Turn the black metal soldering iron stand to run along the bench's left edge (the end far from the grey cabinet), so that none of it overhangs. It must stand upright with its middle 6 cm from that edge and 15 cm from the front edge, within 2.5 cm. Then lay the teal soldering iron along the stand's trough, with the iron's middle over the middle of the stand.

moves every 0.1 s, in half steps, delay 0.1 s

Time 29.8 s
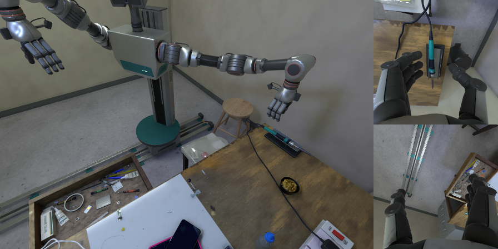C543 R366570402500600500589500454126t500425645i523574647m500574647r477574647e365544481 L618632404504600495583500556053t500537645i523464647m500465647r477465647e575603474

hold
hold
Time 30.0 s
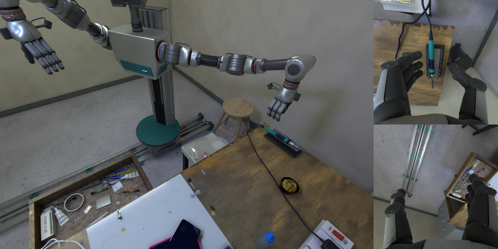C543 R366570402500600500589500454126t500425645i523574647m500574647r477574647e365544481 L618632404504600495583500556053t500537645i523464647m500465647r477465647e575603474

hold
hold
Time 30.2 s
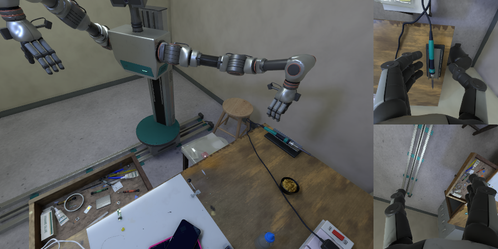C543 R366570402500600500589500454126t500425645i523574647m500574647r477574647e365544481 L618632404504600495583500556053t500537645i523464647m500465647r477465647e575603474

hold
hold
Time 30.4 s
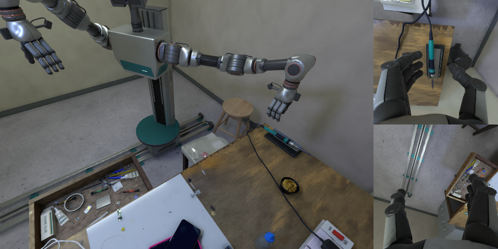C543 R366570402500600500589500454126t500425645i523574647m500574647r477574647e365544481 L618632404504600495583500556053t500537645i523464647m500465647r477465647e575603474

done
